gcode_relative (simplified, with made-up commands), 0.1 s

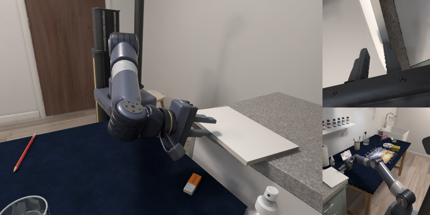R 711 -38 898, 17 96 -22, -4 -22 -98, 27. Camera 998 -402 1137, -74 54 -40, 56 83 8

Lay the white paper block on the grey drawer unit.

G91 G1 X2.0 Y11.2 Z-0.2
